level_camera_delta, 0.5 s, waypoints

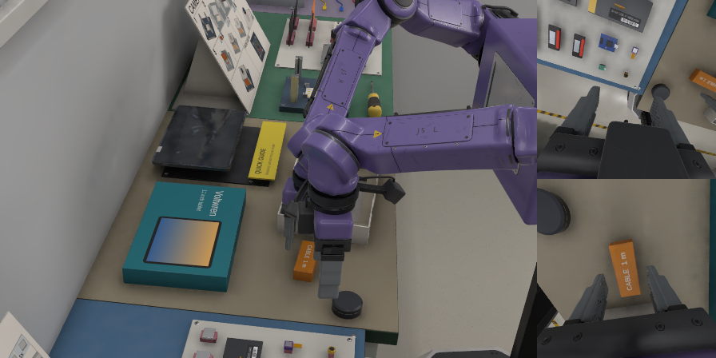R 96 867 1100, 0 100 0, -98 0 21, 56. L 105 737 872, 0 100 0, -2 0 100, 74. Base. Camera 919, 2 55 83, 100 -3 0

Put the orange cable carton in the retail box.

R500528500500501500471 L500500500 B500500500
